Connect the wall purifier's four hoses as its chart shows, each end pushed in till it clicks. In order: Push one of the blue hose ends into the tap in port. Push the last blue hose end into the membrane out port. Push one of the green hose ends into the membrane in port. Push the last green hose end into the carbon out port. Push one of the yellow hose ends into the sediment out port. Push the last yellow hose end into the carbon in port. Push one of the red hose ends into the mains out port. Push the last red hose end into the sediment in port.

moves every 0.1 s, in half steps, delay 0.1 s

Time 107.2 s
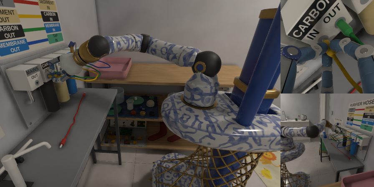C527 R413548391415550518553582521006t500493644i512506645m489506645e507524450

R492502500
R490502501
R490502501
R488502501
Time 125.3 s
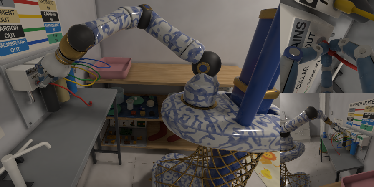C527 R412547373425563519561578485005t500495644i511506646m488506646e505494427

R488502503t499503498
R488502503t499503498i470490479
R486502503t499503499
R484502505t499503499m530491479
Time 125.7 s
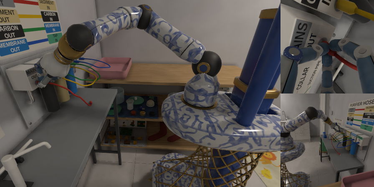C527 R412547373425563519561577485005t500495644i511506646m488507646e505494427

R484502505t499503499
Rt499503499
R494502504t499503499i469491479
R498502502t499502499
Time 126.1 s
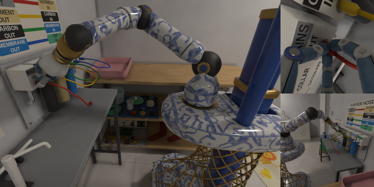C527 R411547373425563519562577485005t500495644i512506646m488507646e504494427

R502502502t499503499
R506500502t499503499
hold
R504500502t499504498
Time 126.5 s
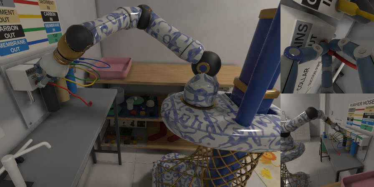C527 R411547373425563519561578485005t500494644i511505646m488506646e505494427

Rt499504498
Rt499504498
Rt499503499i478491486m522491486
Rt500501499i491498496m509498496
R506500502t500499500i500501500m500501500
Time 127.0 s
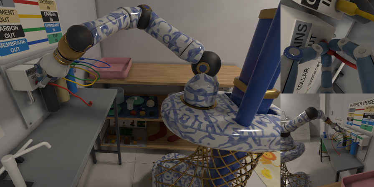C527 R411548374425563519561578485006t500493645i512504646m487505646e505494427

R506498502t500499500i501501500m499501500
R508496500t500501500i499501500m501501500
R518492501500502500500t500500499i500501499m501501499
R532486506498506500500t500496500i503502500m498502499e511488511
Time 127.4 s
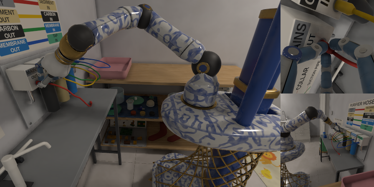C527 R413547374425563520561578484009t500493645i512505646m485506646e505493427

R565480517496510500500t500487501i507505500m493505500e529476524
R597482527496514500500t500487502m494505501e546462530
R616492532496518500500m497503501e554458531
R619506530494520500500t500496501e549464525
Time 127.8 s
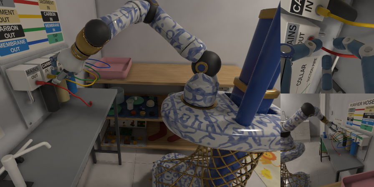C527 R428543378426563524559578478025t500481646i518510646m480511646e512488432

R621522526492524500500e541472518
R617534524494524500500t500499500e530480508
R603548529496524500500e516490507
R588564543494524498500
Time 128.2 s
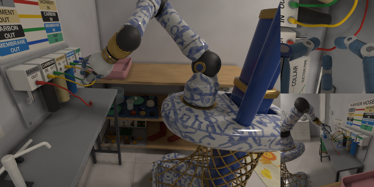C527 R452548384429563532553578466028t500478647i519510646m481511647e521482436

R563578559494524494500
R540586574494524492500
R522590585495526490500e494538538
R507586587495524490500e494546544
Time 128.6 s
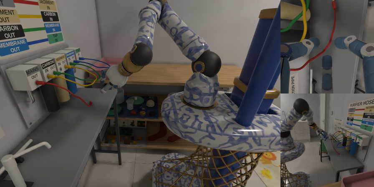C527 R464562395436565540549575456028t500478646i519510646m481511647e522484440

R493584588495524488500e498548546
R483586589495522488500e500552544
R472582585495522486500e496552538
R460574578495520486500e492552530
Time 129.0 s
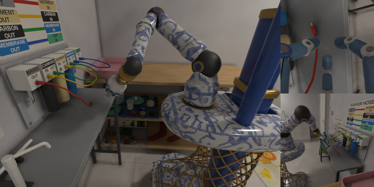C527 R463583416450573547546568443028t500478646i519510646m481511647e521494450

R447556553495516490500e483546515
R436538529494514492500e472540499
R418514496494514492500e451534473
R407498471494516492500e438530453
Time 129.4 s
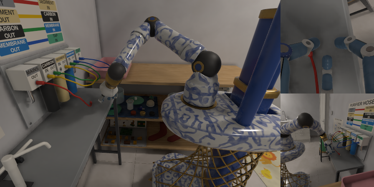C527 R453594425462578550544563436028t500478646i519510646m481511647e517504453

R420490462494514494500e445524449
R440492467496510496500e458520458
R463494480
R482498491500502502500
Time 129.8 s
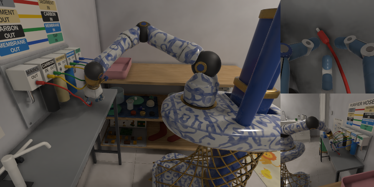C527 R437593419472582550541557429028t500478646i519510646m481511647e506510444

R494498500
R498498500
hold
hold
hold
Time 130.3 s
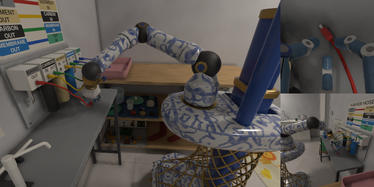C527 R435593418471581550540558429028t500478646i519510646m481511647e505511442

hold
R498508508
R493516516502502500500
R491522524504502500500
R489524523506502502500
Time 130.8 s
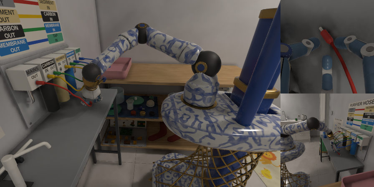C527 R435596421471581551539559429028t500478646i519510646m481511647e505512443

R491526520506502502500
R493524514
R497518510502500500500
R498510506502500500500
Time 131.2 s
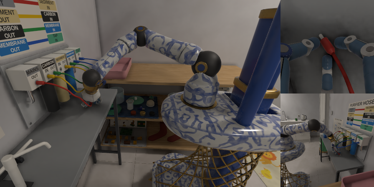C527 R433601424471579554538562431028t500478646i519510646m481511647e503515442

R500506502
Ri500501501
Ri500502501
Rt500502500i499501501m502501501
R500504502t500505500i496500501m504500501
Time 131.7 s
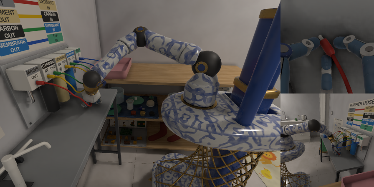C527 R433601425470578555538562432026t500478646i519509646m481509646e503515442

hold
Rt500505500i496499500m504499500
Rt500505500i495499500m504499500
Rt500505500m504499500
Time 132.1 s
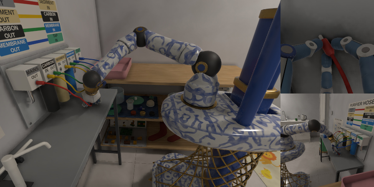C527 R433602425470578555538562432016t500484646i515507646m485507646e503516442

Rt500501500i500501500m500501500
Rt500504498i494498497m506498497
Rt500509495i488495493m512495493
Rt500512493i484492490m516492490
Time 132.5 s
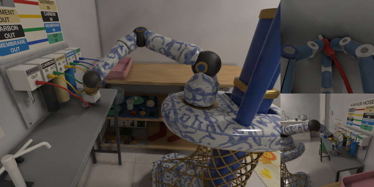C527 R433602425470578555538562432013t500486646i513506646m487506646e503516442

R500498500i485492491m515493491
R500492500t500510495m515493492
R500484500t500508496i485493492
R500476500
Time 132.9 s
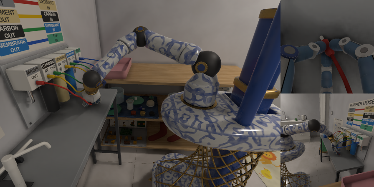C527 R433601425470578555538562432009t500490644i513505645m488505645e503515442

R500472498
R502474494
R502478492t500506497i484494491
hold
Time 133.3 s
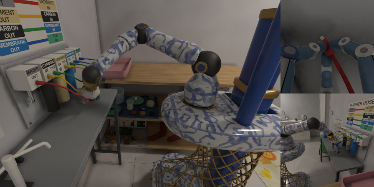C527 R433596424470578555538562432009t500490644i513505645m488505645e504512442

hold
R500500500m516494491
hold
hold
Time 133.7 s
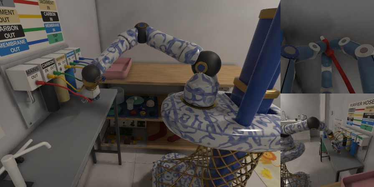C527 R433595424470578555538562432009t500490644i513505645m488505645e504511442

Ri483495490
hold
hold
hold
